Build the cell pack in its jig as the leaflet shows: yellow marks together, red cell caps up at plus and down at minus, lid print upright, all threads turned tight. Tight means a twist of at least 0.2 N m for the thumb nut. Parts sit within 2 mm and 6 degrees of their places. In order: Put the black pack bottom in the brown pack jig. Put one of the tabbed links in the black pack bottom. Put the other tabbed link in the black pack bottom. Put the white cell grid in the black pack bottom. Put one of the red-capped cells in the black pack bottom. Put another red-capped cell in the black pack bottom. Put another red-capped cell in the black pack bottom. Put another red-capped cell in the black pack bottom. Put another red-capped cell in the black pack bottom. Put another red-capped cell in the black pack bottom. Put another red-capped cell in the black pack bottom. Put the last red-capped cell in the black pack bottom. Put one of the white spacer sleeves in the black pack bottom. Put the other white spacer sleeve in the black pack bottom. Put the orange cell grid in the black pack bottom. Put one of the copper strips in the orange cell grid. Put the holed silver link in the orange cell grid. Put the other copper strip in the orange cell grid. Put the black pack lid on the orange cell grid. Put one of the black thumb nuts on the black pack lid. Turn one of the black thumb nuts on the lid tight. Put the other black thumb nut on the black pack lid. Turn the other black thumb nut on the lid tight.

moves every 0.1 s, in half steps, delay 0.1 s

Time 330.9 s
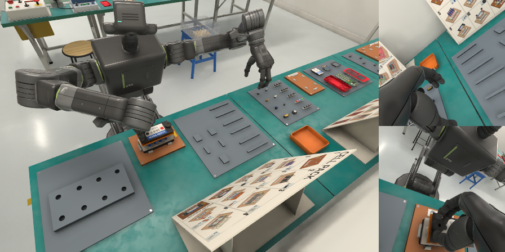C548 R465638363500600499499501600017t514530624i524563626m507562625r490540562l479540556e396593360 L573621426500600500449500586074t515498624i524409626m507409625r490460566l479461559e566618512

R497498503501614498500i498491497r500500497l501501498e396560476
R497498503499614498500t505517495r500500497l500500498
R497498503499614498500r500501497l500500498
R499498502501614498500
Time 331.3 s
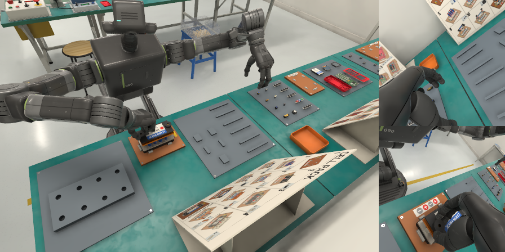C548 R465638363499600499569501572017t514530624i523562625m507561625r490540559l479540553e376599359 L573622426500600500449500586074t515498624i524409626m507409625r490460566l479461559e566618512

R499498502501614498500r500501498l500501498e423466537
R499498502499614498500
R499498504499608498500
R499498504499602498500t505518494r499501499l500501499e483428552
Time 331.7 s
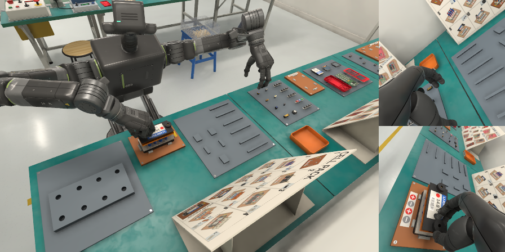C548 R465638363499600500600501504017t514530624i523562625m507561625r491541557l479541552e363591367 L573622426500600500449500586074t515498624i524409626m507409625r490460566l479461559e566618512

R499498504499594498500
R499498504500590500500e519444532
R501498504500590500500e533474506
R501498502498598501500e552490486
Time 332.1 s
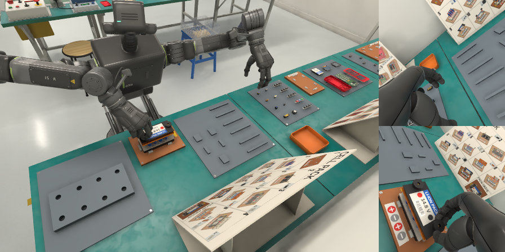C548 R465638363500600501583501444017t514530624i523563625m507561625r490542556l478542551e365580373 L573621426500600500449500586074t515498624i524409626m507409625r490460566l479461559e566618511

R502498501498604501500e574498476
R502496501498608501500e593506469
R502496501498612499500e609506473
R502498501498614501500
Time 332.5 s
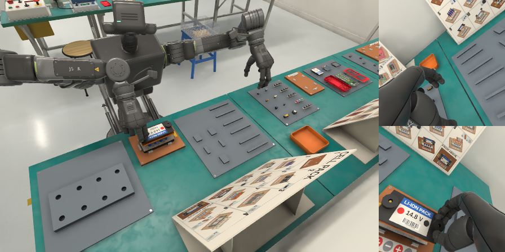C548 R465638363500600501533501406017t514530624i523563625m507561625r490542556l478542551e376580369 L573622426500600500449500586074t515498624i524409626m507409625r490460566l479461559e566619511

R501498502498614501500
R500498500498612501500t506517495r500501500e604464532
R500498500500612500500
R500496500500614500500e586486529
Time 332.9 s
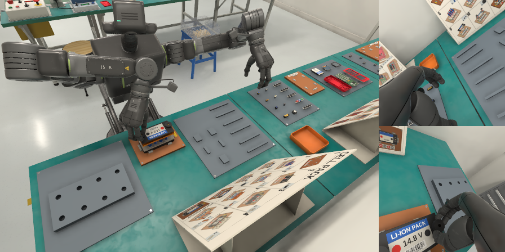C548 R465638363501600500449500414017t515530624i523563625m507561625r490542556l478542551e401575372 L573622427500600500449500586074t515498624i524409626m507409625r490460566l479461559e566618512

R498498501500614500500
R498498499501612502500
R496498499501610502500e553514505
R496500499501598502500e546490527
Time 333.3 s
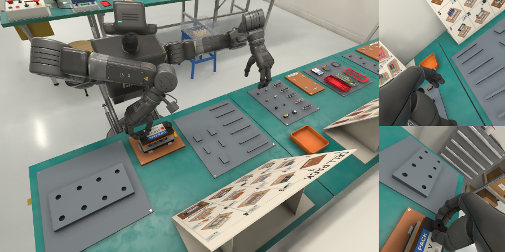C548 R465638363500600501404500474017t516530624i523563625m507561625r490543556l478542551e413576375 L573622427500600500449500586074t515498624i524409626m507409625r490460566l479461559e566619511

R496500501498582501500e550458565
R496498499498572501500e556450587
R497496497498550499500t503518494m499494498e544468565
R497496497
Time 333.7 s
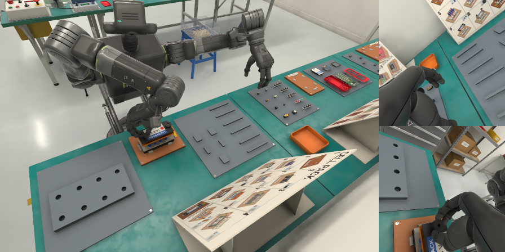C548 R465638363499600500403500522017t516530624i523563625m506561625r490543556l478542551e423569388 L573622427499600500449500586074t515498624i524409626m507409625r490460566l479461559e566618511

hold
hold
R496496499500500500500
Rt502510498i499495499m500497499
R496498499500496500500t500501500i500499500m500499500
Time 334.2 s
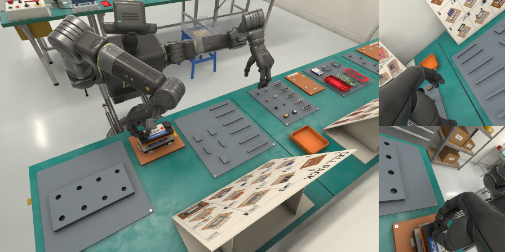C548 R465638363500600500403500524017t516530624i523563625m506561625r490543556l478542551e423568389 L573622426500600500449500586074t515498624i524409626m507409625r490460566l479461559e566618511

R496498499500488500500t500499500i500501500m500501500e496504491
R496498499500476500500t500499500i500502500m500502500e490506484
R496498499500454500500t500499500i500502500m500503500e478512471
R498498501500422500500t500498500i500503500m500503500e464512466
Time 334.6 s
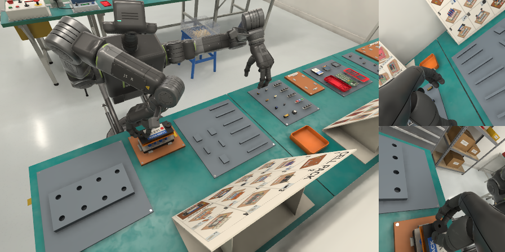C548 R465638363500600500401500513022t515527625i523565626m506563625r490543556l478542551e421569387 L573622426500600500449500586074t515498624i524409626m507409625r490460566l479461559e566618511

R498498501500396500500t500495500i500504500m500507500r500498502l500499501e452514459
R501498502499386498500r500499504l501498505
R501498502499384498500t500498500l500499503
R501498502500384500500r500499506l501499505
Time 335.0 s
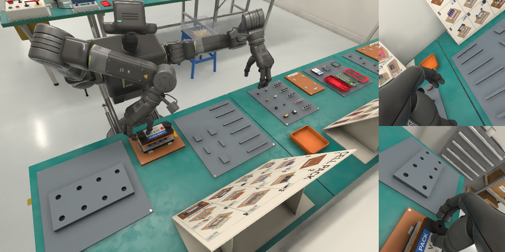C548 R465638363500600500416501445031t515523625i523569626m506570625r490541559l478540554e412570380 L573621426500600500449500586074t515498624i524409626m507409625r490460566l479461559e566618511

R499498502500384500500r500499505l500499504e417520462
R498498501500384500500r500499505e408540448
R498498501499384498500r500500502l500500502e401562439
R498498501499384498500m501500500r500500501e399582438
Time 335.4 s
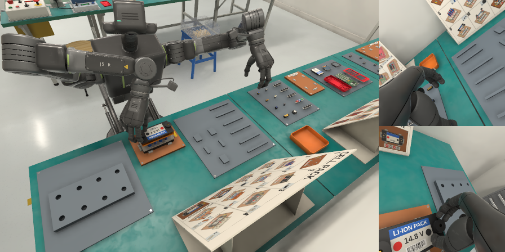C548 R465638363500600501492501400032t515523625i523569626m506570625r490540565l478539559e391576371 L573622426499600500449500586074t515498624i524409626m507409625r490460566l479461559e566618511

R497498503499384498500l501500501
R496498501500386500500
R497498503500388500500
R497500503500388500500
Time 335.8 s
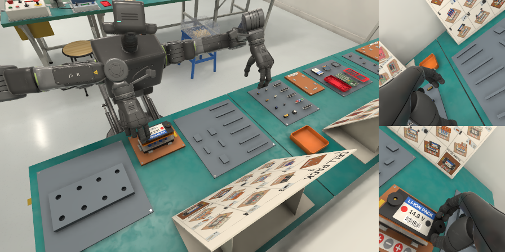C548 R465638363499600500558500418032t515523625i523569626m507570625r490540566l479539559e376589364 L573622426500600500449500586074t515498624i524409626m507409625r490460566l479461559e566618511

R496500501501392498500e445566488
R498498499501394498500
R498498501502394499500e499578473 Le500498500
R498500501502392499500e526584466
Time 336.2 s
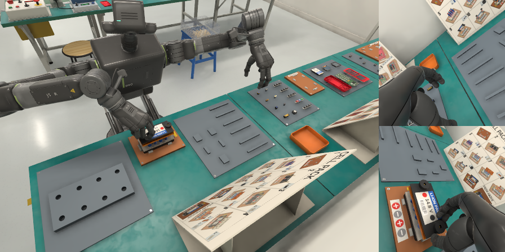C548 R465638363500600499598500479032t515523625i523569626m507570625r490540566l479539559e364602361 L573621426500600500449500586074t515498624i524409626m507409625r490460566l479461559e566618512

R496502501502388499500
R498498501502386499500
R497496503500384500500
R499498502500384500500e594516481
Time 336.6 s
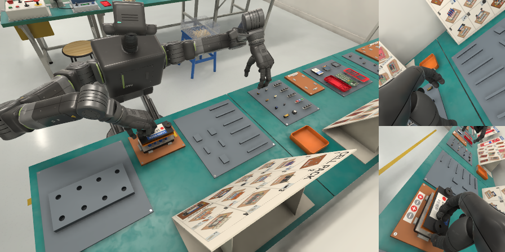C548 R465638363500600500579500561032t515523625i523569626m507570625r490540566l479539559e376617354 L573621426500600500449500586074t515498624i524409626m507409625r490460566l479461559e566618512

R499500502501382502500e603498489
R498498501501382502500
R498498501501384502500e608492502
R498500501501398502500e587472510
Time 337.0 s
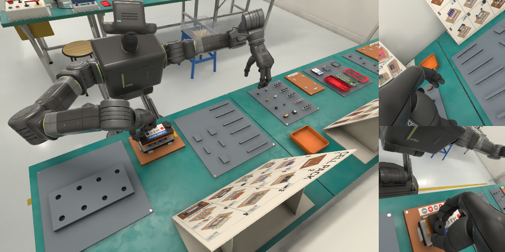C548 R465638363501600500521500598032t515523625i523569626m507570625r490540566l479539559e390617352 L573622426500600500449500586074t515498624i524409626m507409625r490460566l479461559e566618512

R499498502499412502500e562424523
R499496502498424501500e545386538
R496496501498424501500e546368556 Le498496501
R496498499498422501500e554372571
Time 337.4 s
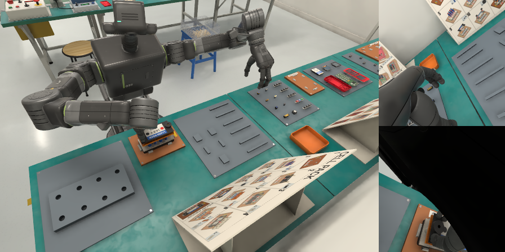C548 R465638363500600500462500592032t515523625i523569626m507570625r490540566l479539559e403604356 L573621426500600500449500586074t515498624i524409626m507409625r490460566l479461559e566618512

R498498499500420500500e562392577
R498498499500410500500e560412579
R498498499500400500500e548440564
R498498499500422500500
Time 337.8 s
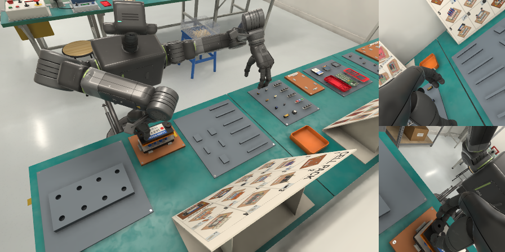C548 R465638363500600500417500556032t515523625i523569626m507570625r490540566l479539559e414582371 L573622426499600500449500586074t515498624i524409626m507409625r490460566l479461559e566618512

R498498501500460500500
hold
hold
hold
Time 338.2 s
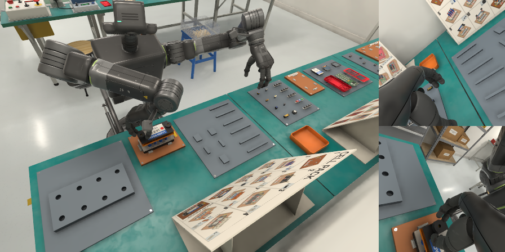C548 R465638363500600500405500532032t515523625i523569626m507570625r490540566l479539559e417578375 L573622426500600500449500586074t515498624i524409626m507409625r490460566l479461559e566618512

Rt500505500i500494500m500495500
R496498501500508500500t500511500m500489500
R496498501500546500500t500506500i500494500m500494500
R496498501500588500500t500500499i500494500m500494500e480536462
R496500501500612500500t501507498i500496499m499498499e454556442
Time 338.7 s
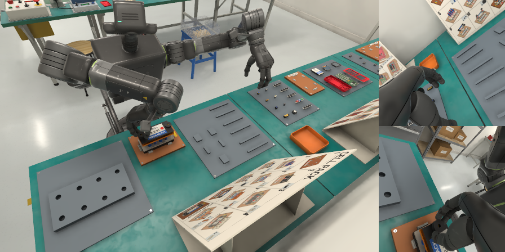C548 R465638363500600500409500542020t515528625i523564626m507563626r490540566l479539559e416578374 L573622427500600500449500586074t515498624i524409626m507409625r490460566l479461559e566618512

R494500500500620500500t502515496i499495498m499495497r500500497l500500497e432560437
R496500501500620500500t503520494i499493497m499494496e418554447
R497498503500620500500r500500497e404550457
R495498503501618498500t505519494i499492497m500493497r500500497l501501498e395556462
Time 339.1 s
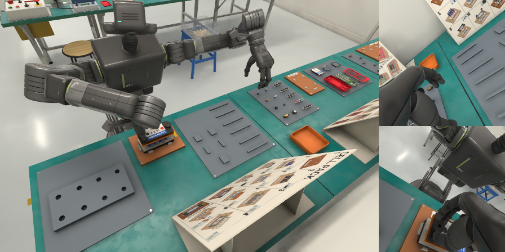C548 R465638363499600499476501597017t513530624i524562625m506562625r490540563l479540557e400591362 L573622426500600500449500586074t515498624i524409626m507409625r490460566l479461559e566618512

R495498503501620498500l501501498e388564468
R497498503501620498500r500500497l500501498
R497498503499620498500
R499496502499620498500i498491498r500501497l500500498
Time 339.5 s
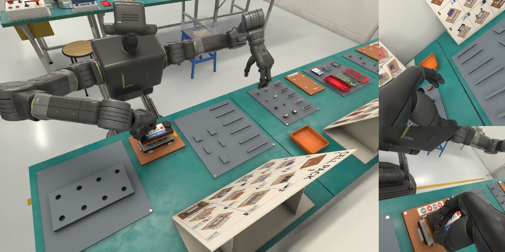C548 R465638363499600500546500589017t514530624i524562625m506562625r490540560l479541555e383598358 L573622426500600500449500586074t515498624i524409626m507409625r490460566l479461559e566618512

R499498504499618498500e415468537
R499498504501614498500t504518495r500501498l500501498
R499498504499608498500e456434553
R501498504499600498500
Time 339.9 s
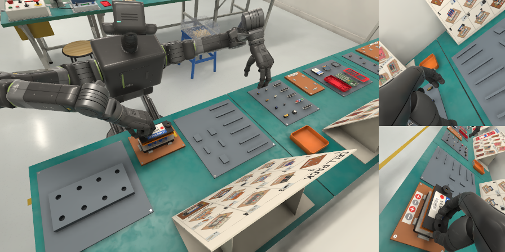C548 R465638363499600500596501528017t514530624i523563626m506562625r490541558l479541552e366593365 L573621426500600500449500586074t515498624i524409626m507409625r490460566l479461559e566618512

R501498504498590499500r499501499l500500499e499416560
R501498504500584500500e514434546
R501498504500584500500e526454528
R501498502498586501500e537470513
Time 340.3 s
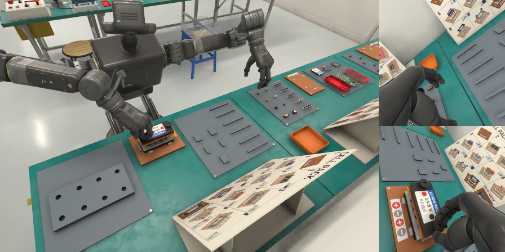C548 R465638363500600501591501458017t514530624i523562626m506562625r490542556l478542551e365577376 L573622426500600500449500586074t515498624i524409626m507409625r490460566l479461559e566618512

R501498502498590501500e552476501
R501498502498600501500e574486489
R501498502498612501500e595498475
R502498501498620501500e613516464
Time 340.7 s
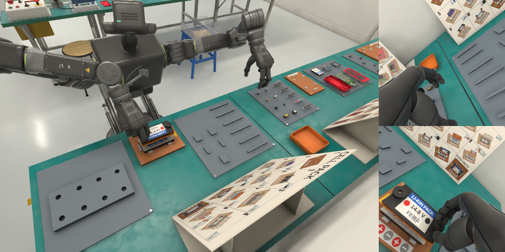C548 R465638363500600501555501417017t514530624i523562626m506562625r490542556l478542551e373574376 L573621426500600500449500586074t515498624i524409626m507409625r490460566l479461559e566618512

R502496499498620501500t506518495i499490497m500493498r500501499e619516473
R500498500499618502500
R501498502499608502500
R499498502499570502500
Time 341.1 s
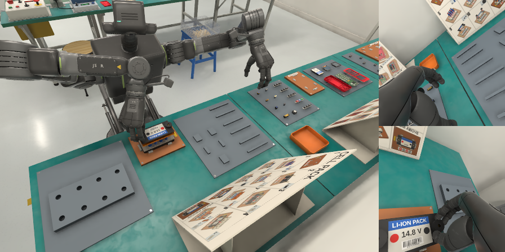C548 R465638362501600501477501403017t514530624i524562626m506562625r490543556l478542551e394576371 L573622426500600500449500586074t515498624i524409626m507409625r490460566l479461559e566618512

hold
hold
R498498501500500500500
Rt505517495
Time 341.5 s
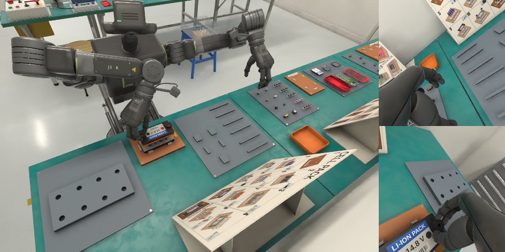C548 R465638363500600500448500414017t515530624i524563626m507562625r490543556l478542551e401575373 L573622426500600500449500586074t515498624i524409626m507409625r490460566l479461559e566618512

Rt502508498i499495499m500497499
R500498500500496500500t500499500i500501500m500501500
R500498500500486500500
R498498501499474498500t500499500i500501500m500501500
R498498501499452498500t500498500i500502500m500502500e463504493
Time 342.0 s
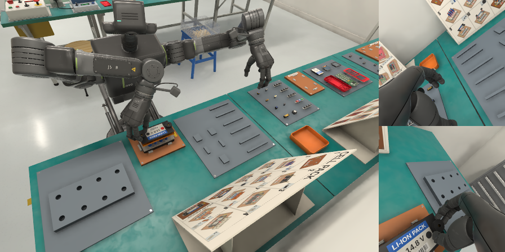C548 R465638363500600500454500411021t514528625i524564626m507563626r490543556l478542551e400575372 L573622426500600500449500586074t515498624i524409626m507409625r490460566l479461559e566618512

R498498501500430500500t501497500i500504500m500503500
R499498502500414500500t501494499i500506499m500507499r500499502l500499501
R497498503500410500500t501497499r500498506l501498505e421554459
R497498503500408500500t500499500m500503500r500499504l501499504
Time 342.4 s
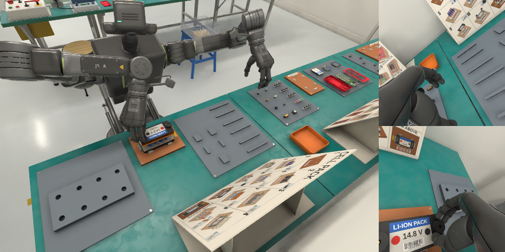C548 R465638363500600500501500400030t515524624i524569625m507569625r490542557l478541552e386580368 L573622426499600500449500586074t515498624i524409626m507409625r490460566l479461559e566618512

R496500501500410500500i499500500r500499507
R496500501499408498500m500499500l501498503
R496498501499410498500l501498503e428558486
R496498501499430498500r500500502
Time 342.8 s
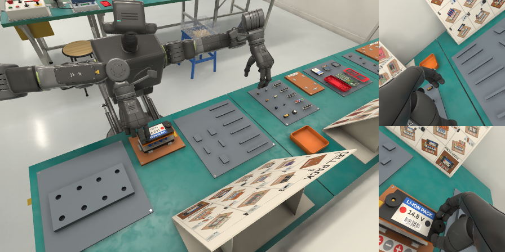C548 R465638363500600500560500420032t515523624i523570625m507570625r490540565l479539557e371592363 L573622426500600500449500586074t515498624i524409626m507409625r490460566l479461559e566618512

Rl500500501
R499498502502490499500l500501501
hold
Rl500501501
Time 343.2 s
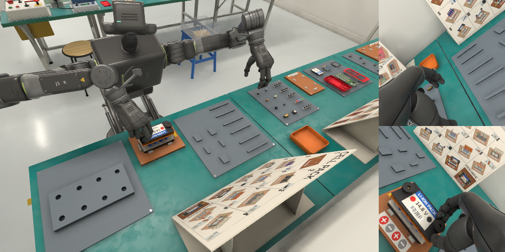C548 R465638363500600500577500436031t515523624i523570625m507570625r490540566l479538558e368595363 L573622426500600500449500586074t515498624i524409626m507409625r490460566l479461559e566618512

R498498499t500504500i500497500m500497500l500500501
R498500499t500509500i500492500m500491500
R500502500t500503500i500499500m500499500
Rt501510498i500496499m500496499r500500498l501500499
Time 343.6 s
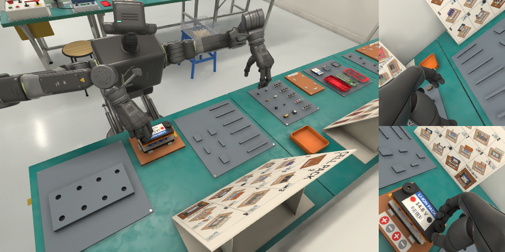C548 R465638363500600500577500436021t515528625i523565625m507565625r490540566l478539560e368595362 L573622426500600500449500586074t515498624i524409626m507409625r490460566l479461559e566618512

R498500501500504500500t502517495i499493498m499493497r500500497l501500497
R498500499500514500500t503523492i499490497m499490496r500500497
R499498498500524500500t502521493r500500497l501500497
R499498498500532500500t502521493i499492498m500490496r500500497
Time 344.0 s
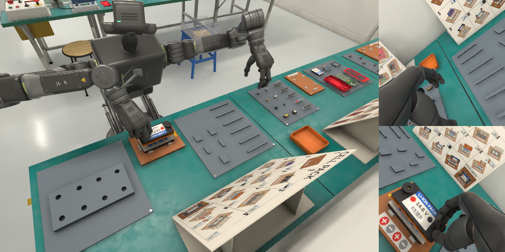C548 R465638363500600500573500432017t515531624i523562624m506564625r490540563l479539557e370594363 L573622426500600500449500586074t515498624i524409626m507409625r490460566l479461559e566618512

R498498499498534501500m500489496r500500497l501501498
R498500499498534501500r500500497l500500498e525472508
R498500499500534500500t505521493l500500498
R498498499500534500500i499494498r500501497l500500498
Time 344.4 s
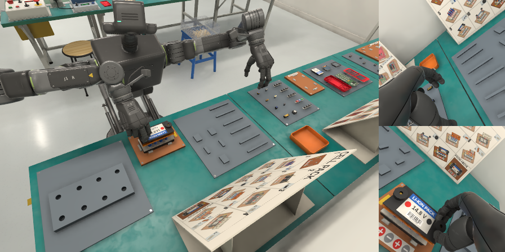C548 R466638363500600500556500417017t512531624i523560624m507564625r490540560l479539554e374589364 L573622427500600500449500586074t515498624i524409626m507409625r490460566l479461559e566618512

R498500499500534500500
R498498499500534500500
R496498499500534500500t507522493r500501499l500501499
R496498499498534501500
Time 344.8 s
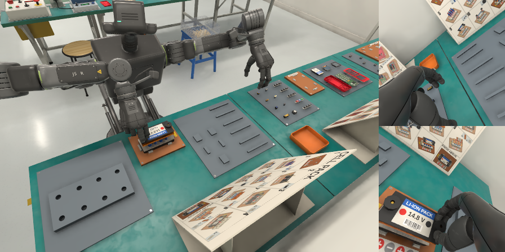C548 R466638363500600501539500408017t512531624i524560624m507564625r490541557l479540552e379587365 L573622426500600500449500586074t515498624i524409626m507409625r490460566l479461559e566618512

R498498499498534501500
R498498499500534500500r499501499l500501499
R498500499500534500500
R496500499500534500500e532482510
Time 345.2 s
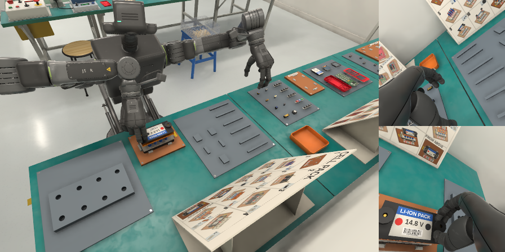C548 R465638363500600500514500401017t513531624i524561624m507564625r490542556l478541551e386583366 L573622426500600500449500586074t515498624i524409626m507409625r490460566l479461559e566618512

R498498499500532500500
R498498499500532500500t508522492r500501500
R498498499500534500500
R496500501500534500500
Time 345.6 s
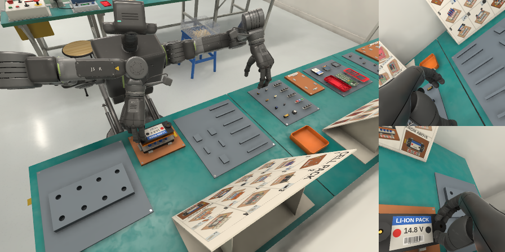C548 R466638363500600500492500400017t513531624i524560624m507564625r490542556l478541551e392580368 L573622426500600500449500586074t515498624i524409626m507409625r490460566l479461559e566618512

R496498499500530500500
R496498499500518500500
R498498499500508500500
hold
